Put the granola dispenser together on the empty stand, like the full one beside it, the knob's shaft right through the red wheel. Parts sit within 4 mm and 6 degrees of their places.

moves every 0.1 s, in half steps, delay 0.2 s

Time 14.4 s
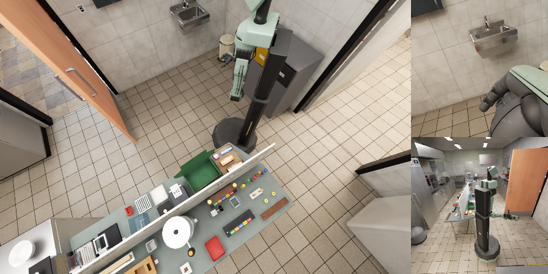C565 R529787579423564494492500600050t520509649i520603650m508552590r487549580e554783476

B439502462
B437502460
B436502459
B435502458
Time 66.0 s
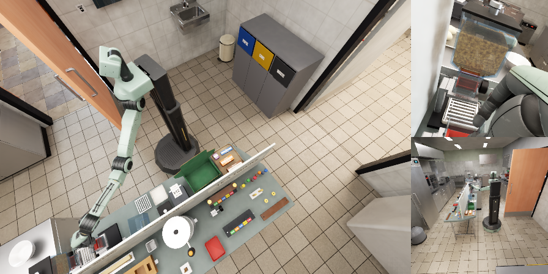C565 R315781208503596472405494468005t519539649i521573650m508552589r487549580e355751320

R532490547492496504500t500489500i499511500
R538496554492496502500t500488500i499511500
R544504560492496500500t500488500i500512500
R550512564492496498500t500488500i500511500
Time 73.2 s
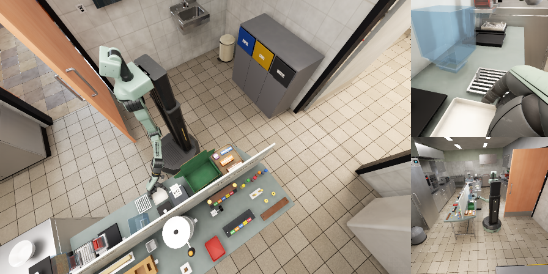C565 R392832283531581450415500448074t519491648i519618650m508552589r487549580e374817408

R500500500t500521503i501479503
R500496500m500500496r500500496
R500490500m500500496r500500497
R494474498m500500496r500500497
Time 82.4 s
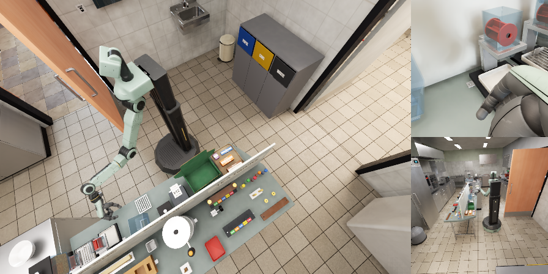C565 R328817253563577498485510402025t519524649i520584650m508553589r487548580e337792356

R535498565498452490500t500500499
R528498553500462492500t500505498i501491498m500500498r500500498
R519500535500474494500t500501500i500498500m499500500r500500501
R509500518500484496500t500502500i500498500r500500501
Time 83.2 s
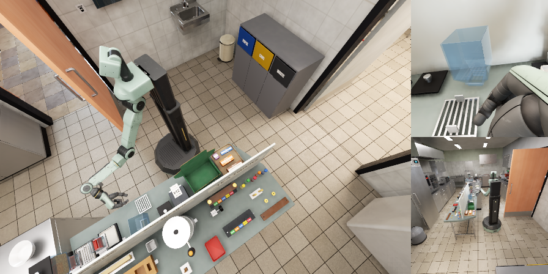C565 R338816274564572527532507405006t520537648i521572649m508553588r487548579e334791357

hold
hold
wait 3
R510506498
R524514495500498498500
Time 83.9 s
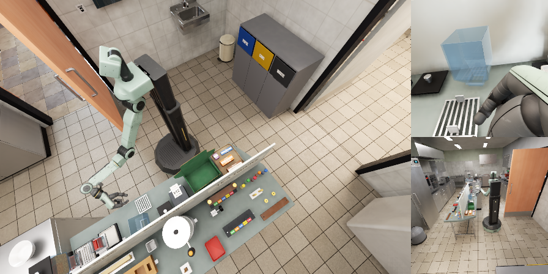C565 R338816274564572527532507405010t519535649i521576650m508553590r486548580e334791357

R544526490
R561536486500500500500
R560542492
R552538498
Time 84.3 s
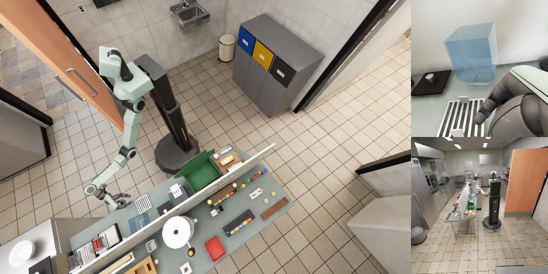C565 R345820272564571528533507406010t519535649i521576650m508553590r486548580e337792357

R538532505
R526526509
R516520509
R510512506
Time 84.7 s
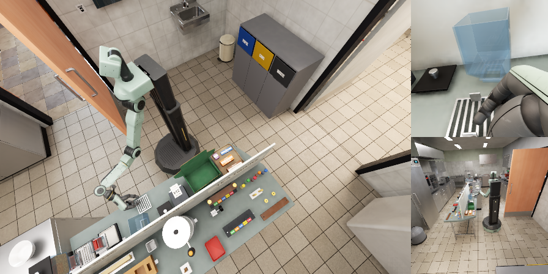C565 R355828272564571528533507406010t519535649i521576650m508553590r486548580e343797360

hold
hold
hold
hold
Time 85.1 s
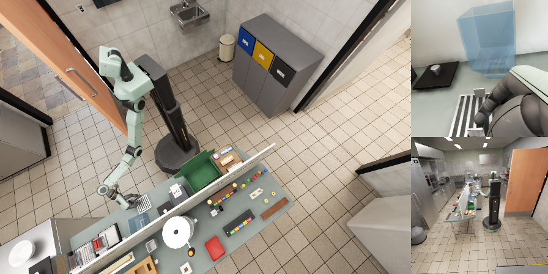C565 R357830273564571527532507406010t519535649i521576650m508553590r486548580e345799362

R500500500t500502500i500499500
Rt500506500i500496500
hold
Rt500505500i500496500
Rt500504500i501496500
Rt500504500i501496500
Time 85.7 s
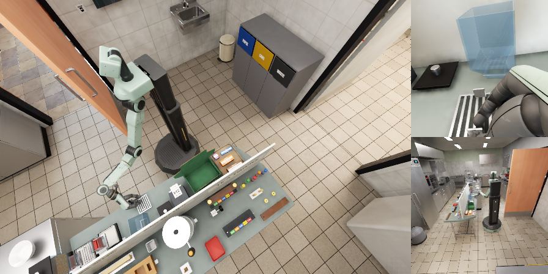C565 R357830273564571527532507406003t520541649i521573650m508553590r486548580e345799362

Rt500504500i501496500
Rt500502500i500496500
Rt500499500i500496500
Ri500496500
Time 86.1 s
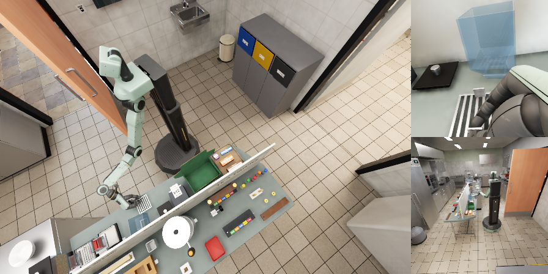C565 R357830273564571527532507406000t520545649i522568650m508553590r486548580e345799362

Rt500501500i501496500
R500496500t501517494i502486494m500500498r500500498
R500490500t504532486i506472485m500499496r500500496
R498480502500502500500t506542478i508462476
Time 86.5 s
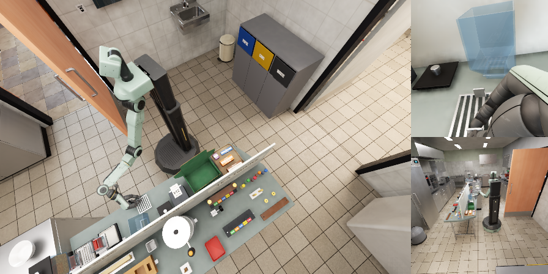C565 R357830273564571527532507406000t520544649i522565651m508553590r486548580e345799362

R496468506500504500500t506539480m500500496r500500496
R485452515500512500500m500500496r500500497
R471440527500520498500m500500496r500500497
R458434540500526498500m500500496r500501497
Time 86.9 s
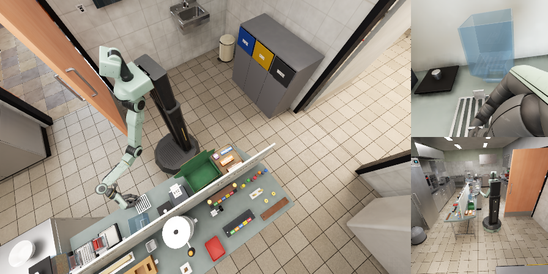C565 R356825274565572526530507405000t519548647i523564649m508552585r486548575e345799362

R452432548500530498500
R456440546500528500500m500500496r500501497
R464452539500524500500
R477468525500516498500m500501497r500501497
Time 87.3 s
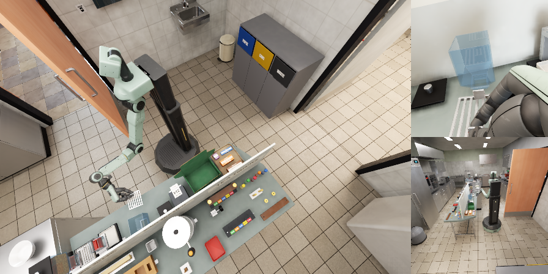C565 R347810282569572511509507401000t519548647i523564649m508552580r486549572e344804371

R485482513502508498500
hold
R498498500m500501498r500501498
hold
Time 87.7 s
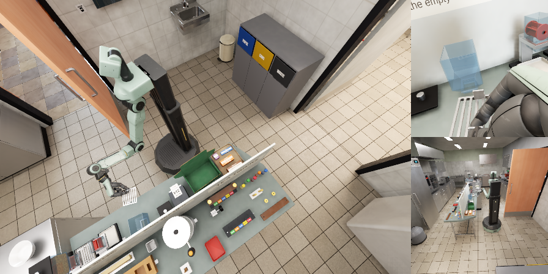C565 R342804287570571504498507400000t519548647i523564649m508553577r486550569e344806376

hold
B503500499
B512500499
B524500498
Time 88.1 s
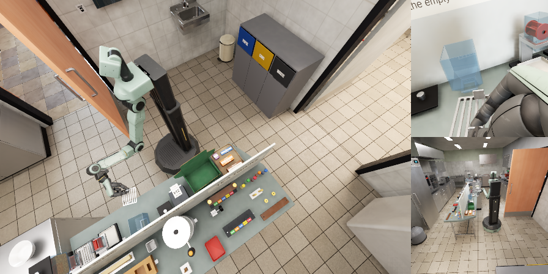C565 R342804287570571504499507400000t519548647i523564649m508554575r486551567e344806376

B536500498
B545500497
B551500496
B554500496
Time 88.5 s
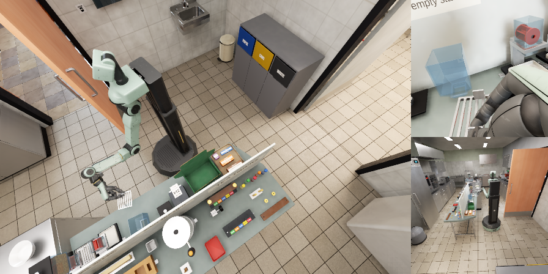C565 R333804279570571504498507400000t519548647i523564649m508554575r486551567e336806369

R500498502 B553500496
B549500496
B541500496
B531500498
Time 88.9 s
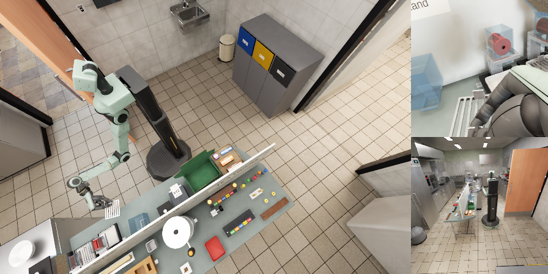C565 R314804263570571503497507400000t519548647i523564649m508554575r486551567e319806354

R504496502498500500500 B520500499
B509500498
B510500489
B520499476
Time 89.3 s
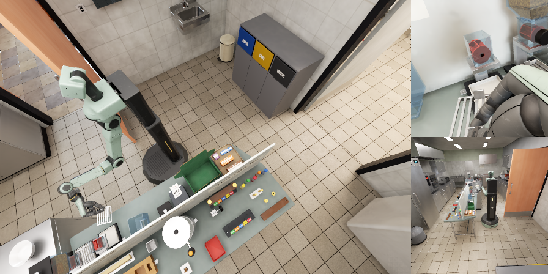C565 R304804255570571503496507400000t519548647i523564649m508554575r486551567e308806345

R494500500 B530499466
B531499467
Rt507538480 B522499476
hold
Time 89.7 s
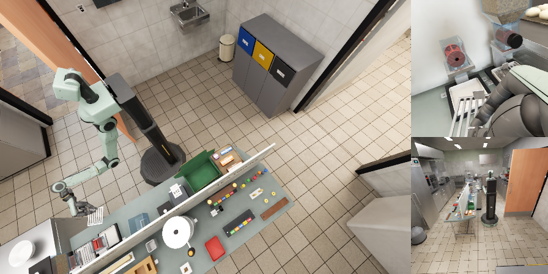C565 R286804254570571497489507401000t519548647i523564649m508554575r486551567e298806343

R512494504
R510496502
hold
hold
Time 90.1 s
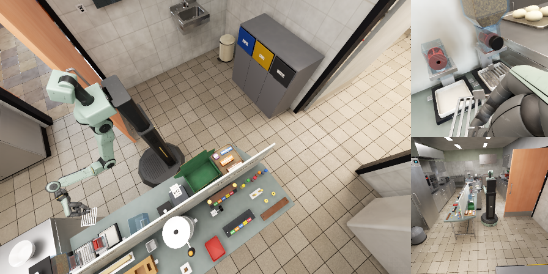C565 R280804254570571495486507401000t519548647i523564649m508554575r486551567e292806342

hold
hold
hold
hold
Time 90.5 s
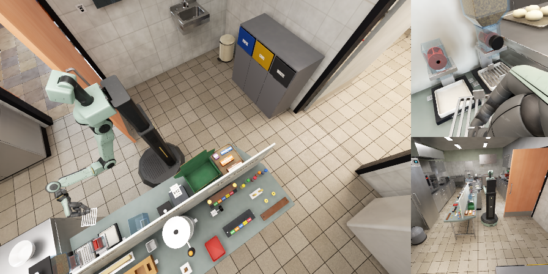C565 R280804253570571495486507401000t519548647i523564649m508554575r486551567e292806342

R504506490498496500500
R513512478496488500500
R528524457494478498500
R537536437494468498500
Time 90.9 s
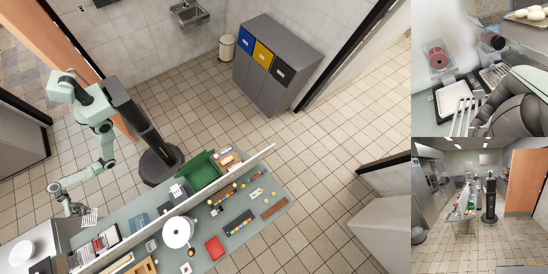C565 R280805252570571496488506401000t519548647i523564649m508554575r486551567e292806341

R543542430494466498500
R543540430494468498500
R543536436494472500500
R538530441496476502500
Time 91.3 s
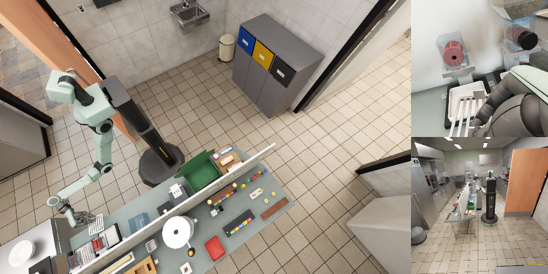C565 R289813239571570510512502401000t519548647i523564649m508554575r486551567e290800331

R534524447496484502500t508537480
R528516453496492500500
R521508465
R515504475
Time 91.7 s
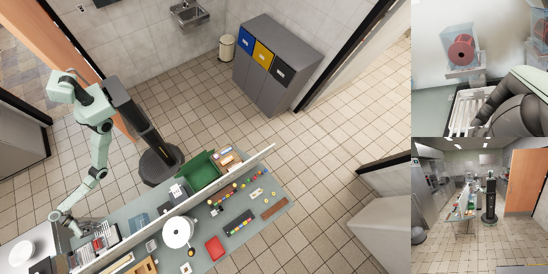C565 R297819227569570520528500404000t520548647i523564649m508554575r486551567e289792318

R507502486500502502500
R502500494
hold
hold
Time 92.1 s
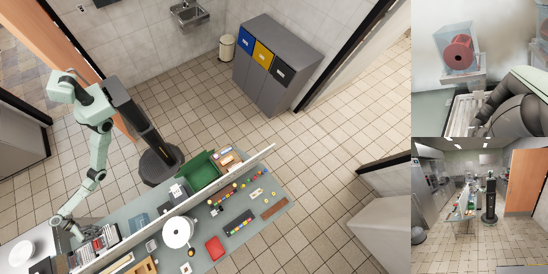C565 R300820222568570520529500404000t520548647i523564649m508554575r486551567e290788314

hold
R504498498
R512498494498500500500
R520500489
R525500485498500502500
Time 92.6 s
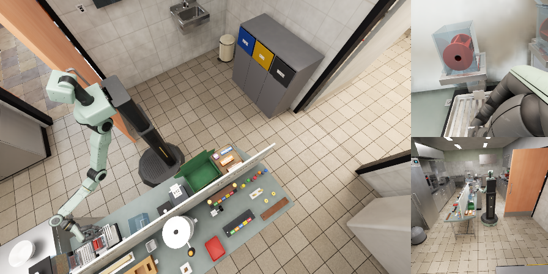C565 R300820222568570520528500404000t520548647i523564649m508554575r486551567e290789314

R523502485
R518506489498498500500
R510510494
R504512498498500500500
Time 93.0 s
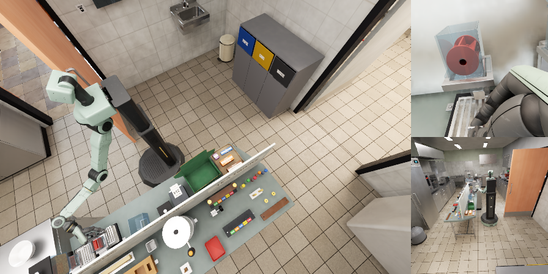C565 R305821219568571519528499404000t520548647i523564649m508554575r486551567e293789313

R502514500
R500514502
R498512502
R498512500
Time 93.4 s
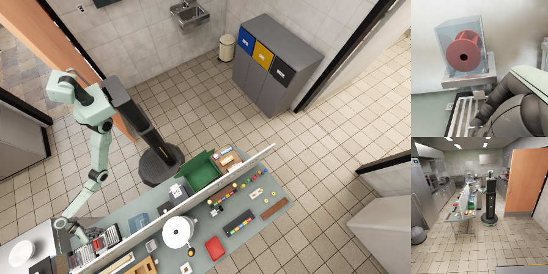C565 R306824219568571519529498404000t520548647i523564649m508554575r486551567e293789312

R500510500
R500506500
hold
hold
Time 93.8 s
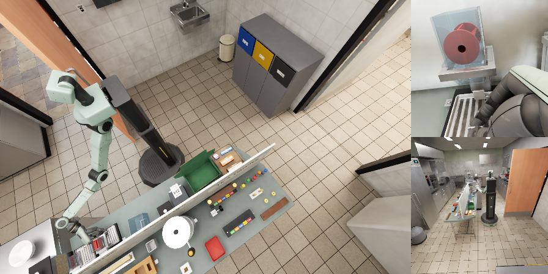C565 R306826219568571519529498404000t520548647i523564649m508554575r486551567e293789313

hold
Rt504520492i503479490
Rt499500500i500499500
Rt499499500i499500500
Ri496500500
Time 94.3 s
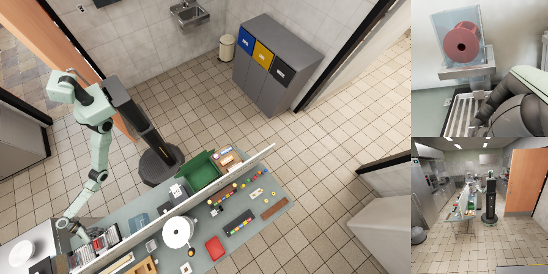C565 R306827219567571519529498404000t520548647i524564650m508554575r486551567e293789313

Rt500500499i499500499
Rt500500499i499500499
Rt500497500i499503499
Rt500497500i499503499
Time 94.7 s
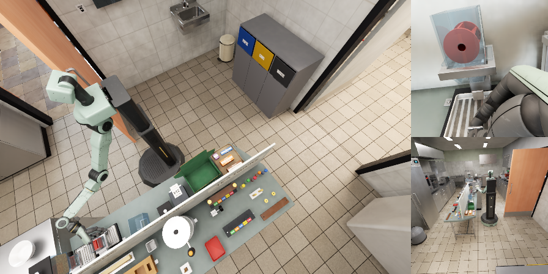C565 R306827219568571519529498404000t519546648i523566650m508554575r486551567e293789313

Rt501496500i500503499
Ri500501500
Rt500497500
R500498500
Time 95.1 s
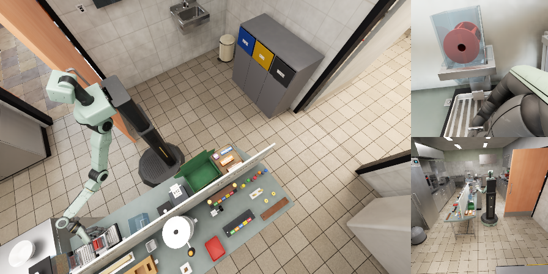C565 R306827219568571519529498404000t520544647i522569649m508554575r486551567e293789313

R500496500
R498494500
R492490498t500500501i500501501m500499506r500498505
R482482493t499500501m500499505r500499506
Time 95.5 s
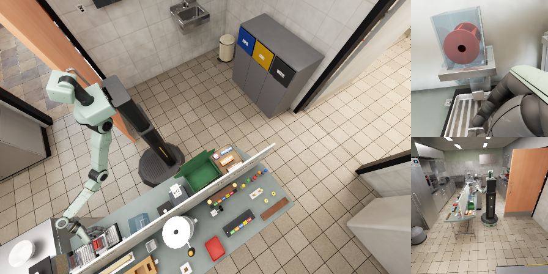C565 R306826219568571519529498404001t520541647i522569649m508554575r486551567e293789313

R476476495500506500500i499502500m500499509r500500508
R474476505498512498500i499501500m500500504r500499507
R475480523498518496500t500500501r500499506
R474482543498522494500m500500503r500498504
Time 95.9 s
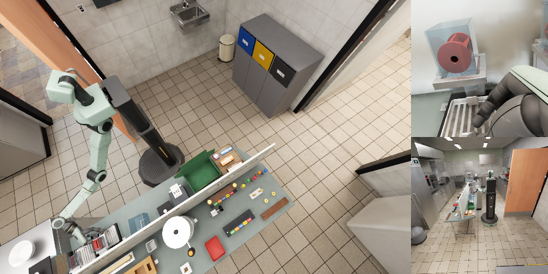C565 R302822218568571517526498403001t519541648i522571650m508552583r486550574e291787312

R476482557498524492500m500501504
R477480569498524492500m500500503
R479478575500524494500m500500503
R481476581502526494500
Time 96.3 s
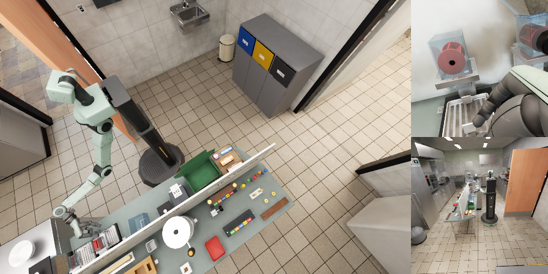C565 R297818227573568503509495401002t519541649i521572650m508553587r486548579e293797324

R480476589504528494500m500500502
R480474593504528494500
R480472597502530494500
R480472599504532496500
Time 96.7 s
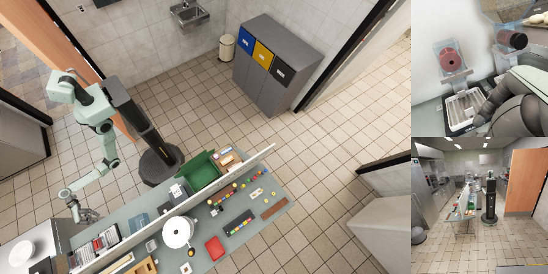C565 R292812245574566488488496401002t519541649i521572650m508553589r486548579e299808342

R484474591504530496500
R489478576502524496500
R492488550502516498500
R495494528502508498500
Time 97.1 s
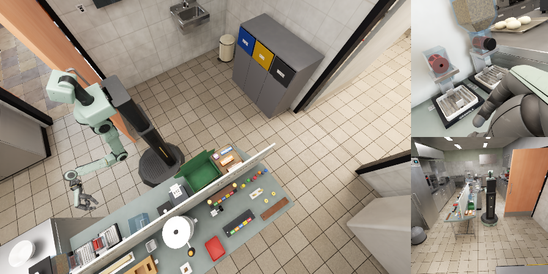C565 R288806264571564472464498407002t519541649i521572650m508553589r486548579e308815360

R498498512502502498500
hold
hold
hold
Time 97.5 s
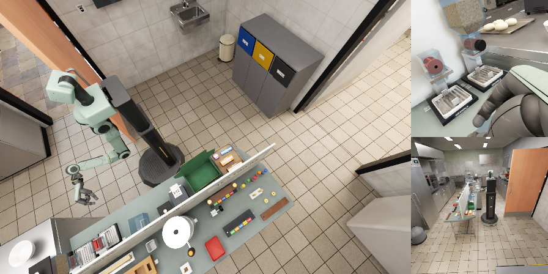C565 R287804270570564468458500409002t519541649i521572650m508553589r486548579e312816365

B497500499
B492500498
B485500495
B479500492
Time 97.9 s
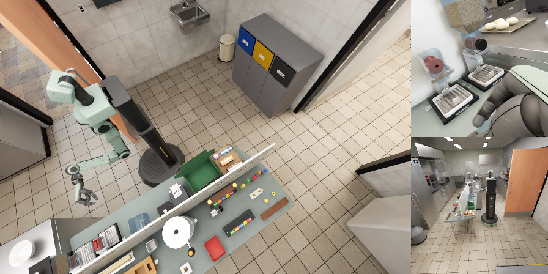C565 R287805270570564468459500409002t519541649i521572650m508553589r486548579e312816365

B474501488
B469501485
B463501484
B458501484
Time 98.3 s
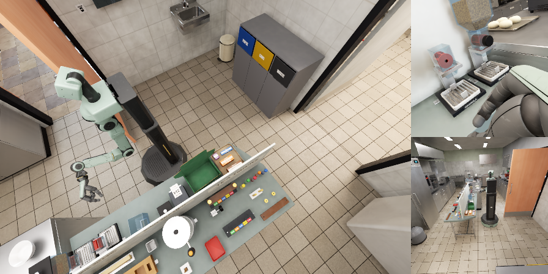C565 R295805276570564468459500409002t519541649i521572650m508553589r486548579e319816370

B453502483
B450502483
B446502484
B443502485
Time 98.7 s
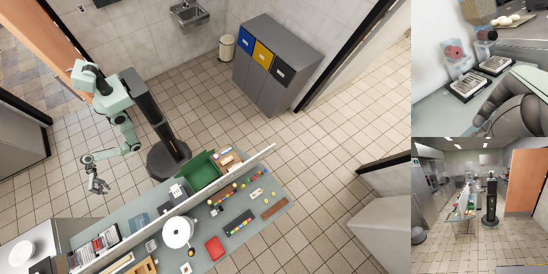C565 R307805289569564466456500410002t519541649i521572650m508553589r486548579e333816381

B440503485
B438503485
B436502487
B435502489
